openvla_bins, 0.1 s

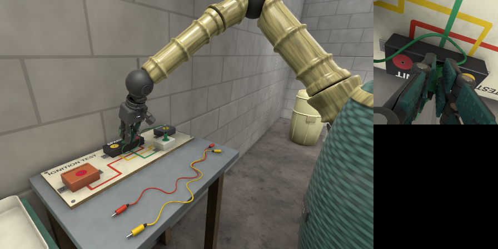R -227 44 719, -34 75 57, -61 28 -74, 12. Camera 1221, 2 -93 -36

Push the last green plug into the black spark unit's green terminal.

128 128 128 128 128 128 6
